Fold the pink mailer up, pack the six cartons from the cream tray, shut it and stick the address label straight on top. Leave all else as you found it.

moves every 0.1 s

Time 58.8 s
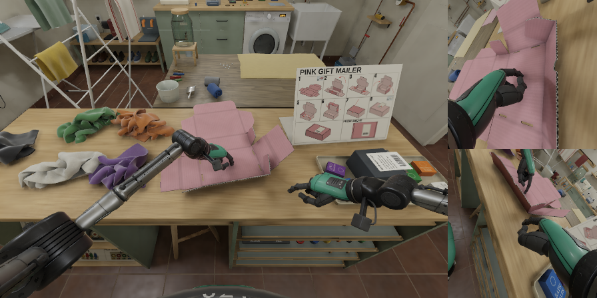C547 R566632319497600504432495573000t533580595i529611620m505539567r490537560l478537558e626543241 L492640354496600495430493429000t533422595i529391622m506460564r490463559l478462554e423589276 E500546

R499495506l501501496 L495512495
R497481520499500499500l500501497 L495502495i498522505
R492467535t500499500m500500499 L494490494495499506500
R484462542498499498500l500500499 L495477492495496505500
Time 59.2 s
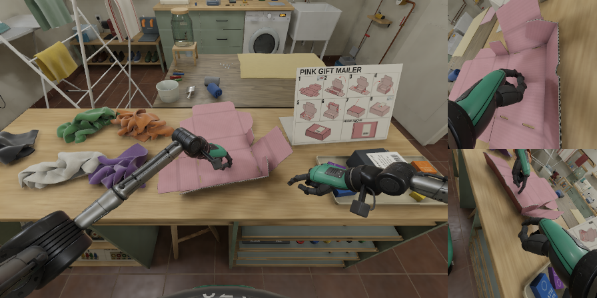C547 R565625325497600503432496573000t533578595i529610621m505540564r490538559l478537555e626544243 L491638352493599492430489429000t533422595i528406625m506460564r490463559l478462554e423589276 E500546

R477464542497499498500e489521532 L495466489497492503500i500503501
R469469540497499497500 L493462482498490502500i501488497
R463475538498499497500 L488465475499488501500i501484496
R456484536498499497500 L483471469499488501500i501483496e477499487
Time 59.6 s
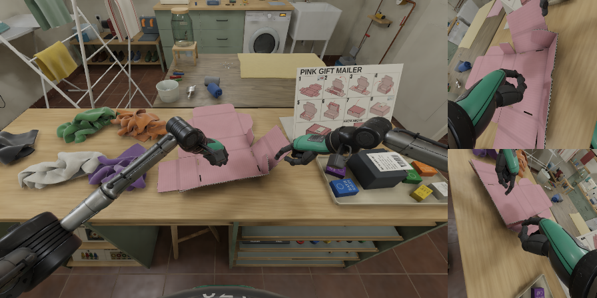C547 R554613341501600499431501572000t533578594i529610621m505540564r490538559l478537554e620554258 L488624345492599489440486421000t533422595i528401624m506460564r490463559l478462554e418588274 E500546

R453492534 L480476466498488501500i501490498
R450502531498500498500 L478482464498488501500i501495498
R451512527498499497500 L477487463498488501500
R454523523498499497500 L476494461498488501500
